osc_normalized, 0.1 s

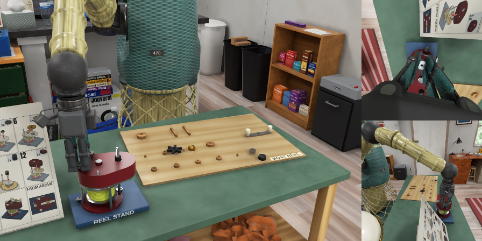R 967 -168 151, 0 1 -100, -99 -12 0, 16. Camera 1755 49 631, -91 3 -42, 3 100 2

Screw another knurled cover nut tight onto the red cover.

[0.002, 0.003, -0.001, 0.002, 0.001, 0.006, 0.45]
